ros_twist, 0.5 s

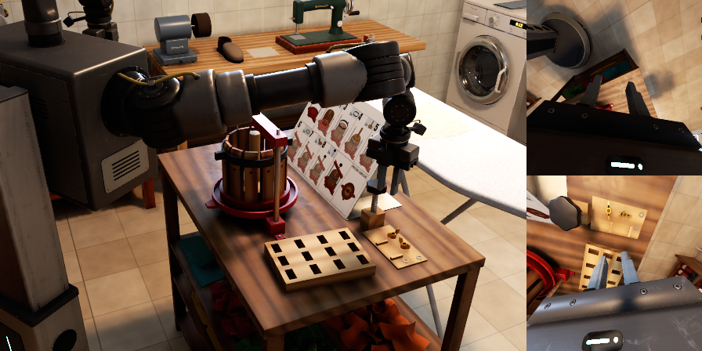R 534 -530 991, -1 0 -100, -14 -99 0, 25. L 451 312 1147, 0 0 -100, 96 29 0, 44. Base. Camera -596 -897 1681, 73 47 -50, 54 -84 1

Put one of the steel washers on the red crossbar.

right_twist: {linear: {x: 0.031, y: -0.144, z: -0.214}, angular: {x: 0.00, y: 0.00, z: 0.00}}
right_gripper: {position: 0.025}
left_twist: {linear: {x: 0.000, y: 0.000, z: 0.000}, angular: {x: 0.00, y: 0.00, z: 0.00}}
left_gripper: {position: 0.044}
cmd_vel: {linear: {x: 0.000, y: 0.000}, angular: {z: 0.000}}
